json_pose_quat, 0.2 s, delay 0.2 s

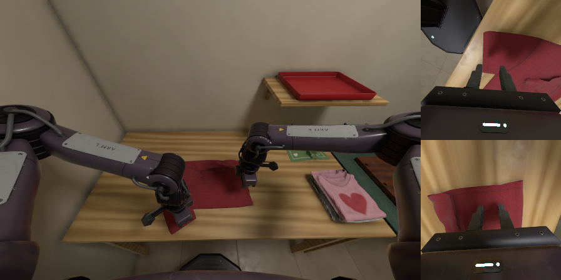R 442 -144 69, 4 0 -100, -100 0 -4, 29. L 308 105 71, 2 1 -100, 85 53 3, 34. Base. Head 0 45. Camera 137 0 642, 70 0 -71, 0 -100 0
{"right": {"position": [0.442, -0.144, 0.069], "rotation": [0.014, -0.708, 0.706, -0.012], "gripper": 0.029}, "left": {"position": [0.308, 0.105, 0.071], "rotation": [0.007, 0.486, 0.874, 0.012], "gripper": 0.034}, "base": [0.000, 0.000, 0.000], "head": [0.001, 0.787]}

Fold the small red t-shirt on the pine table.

{"right": {"position": [0.386, -0.168, 0.051], "rotation": [0.025, -0.707, 0.706, -0.022]}, "left": {"position": [0.290, 0.120, 0.052], "rotation": [0.015, 0.486, 0.874, 0.028], "gripper": 0.031}}
